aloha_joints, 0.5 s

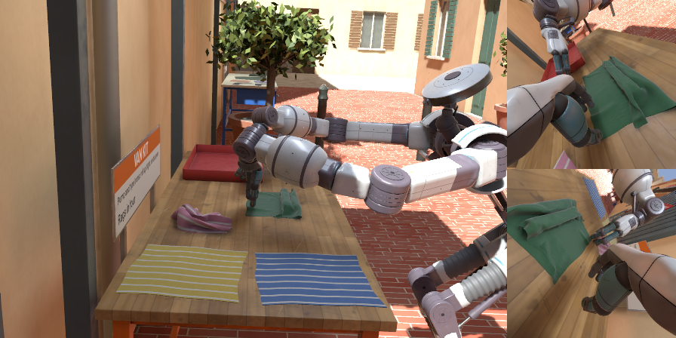R joints 121 32 -73 78 96 -58 -63, 939 -30 934, 50 5 -86, -8 100 0, 49, tips 21 23 153, 30 93 155, 6 93 154. L joints 119 38 -69 65 112 -84 -63, 887 206 907, 0 -3 -100, -1 100 -3, 55, tips 22 -20 153, 30 -96 155, 6 -96 155. Torso joints 270. Base. Camera 881 1900 1459, 0 -97 -26, -100 -2 4
[2.085, 0.657, -1.209, 1.131, 1.956, -1.472, -1.094, 0.46, 0.022, -0.020, 0.153, 0.030, -0.096, 0.155, 0.006, -0.096, 0.155, 2.105, 0.554, -1.268, 1.368, 1.669, -1.013, -1.093, 0.42, 0.021, 0.023, 0.153, 0.030, 0.093, 0.155, 0.006, 0.093, 0.154, 0.270, 0.000, 0.000, 0.000]

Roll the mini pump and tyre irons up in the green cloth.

[2.084, 0.657, -1.209, 1.131, 1.956, -1.472, -1.094, 0.46, 0.022, -0.020, 0.153, 0.030, -0.096, 0.155, 0.006, -0.096, 0.154, 2.174, 0.497, -1.289, 1.224, 1.872, -1.253, -0.969, 0.42, 0.021, 0.023, 0.153, 0.030, 0.093, 0.155, 0.006, 0.094, 0.154, 0.271, 0.000, 0.000, 0.000]
